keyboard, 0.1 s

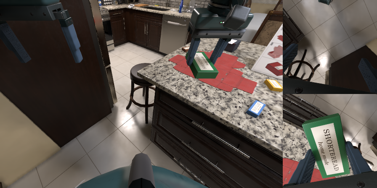R 170 164 316, 0 99 11, -100 0 1, 53. L -202 121 252, 0 100 0, -100 0 0, 110. Base. Head 0 43. Camera 1348, 0 68 73, 100 0 0

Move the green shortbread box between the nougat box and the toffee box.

R> x10 B 26 12 -3.6
